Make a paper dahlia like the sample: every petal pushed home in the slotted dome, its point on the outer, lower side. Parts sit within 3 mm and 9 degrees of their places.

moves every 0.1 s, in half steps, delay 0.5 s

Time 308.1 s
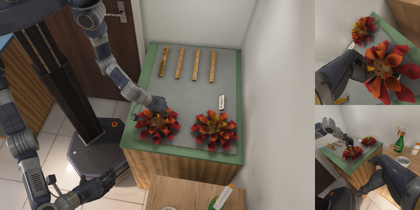C555 R429719323496572569598490516096t515488623i521606624m504606625r487607622l472604602e364691343 L489739403498598522401496512009t515469624i516435625m507455563r490457556l478458550e424709461

L499494496m500500502r500501505l501501504
L497484488m500500502r500500502
L495476483r500500502l500500502
L497472480m500500502
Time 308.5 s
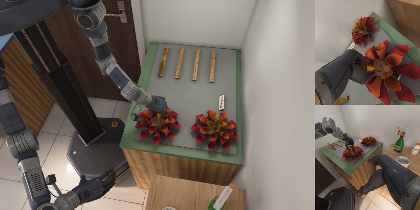C555 R429719323496572569598490516096t515488623i521606624m504606625r487607622l472604602e363691344 L489739403498598522401496512017t514476624i515430625m507456569r490458560l478460554e423709461

L497474490500498500500m500500502
L500476508499494498500
L501476529498488499500
L503474551497480497500
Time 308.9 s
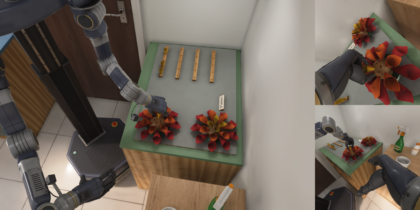C555 R429719323496572569598490516096t515488623i521606624m504606625r487607622l472604602e363691344 L489738402498598522401496512018t514476624i515430625m506456571r490460565l479461558e426709460

L504472569497474495500
L507470583495468495500
L511470590495464495500
L512474594494464493500
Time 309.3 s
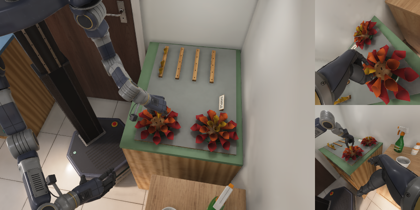C555 R429719323496572569598490516096t515488623i521606624m504606625r487607622l472604602e363691344 L489732400499598521401496510018t514476624i515430625m506457574r490460566l479461560e431708459

L513476598494464493500
L515478604495464495500
L515480606495464495500
L516484608495464495500
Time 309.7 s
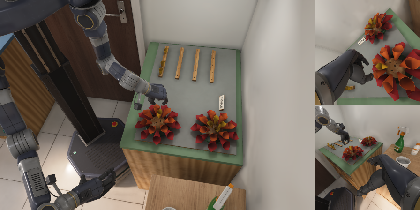C555 R429719323496572570598490516096t515488623i521606624m504606625r487607622l472604602e363691344 L490726413498598518400499491018t514476624i515430625m506457574r490460566l479461560e423709461

L518490609497464497500
L520494608497462497500
L520498606495462497500
L520504606495464497500
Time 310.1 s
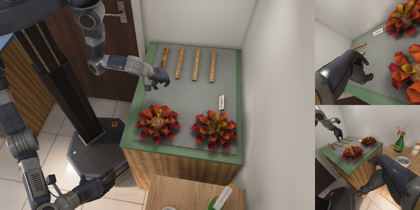C555 R429719323496572569598490516096t515488623i521606624m504606625r487607622l472604602e364691343 L493721435498599512407502464018t514476624i515430625m506457574r490460566l479461560e413708460

L520510606497464497500
L519514605497462497500
L519520603498462499500
L516526601498464499500
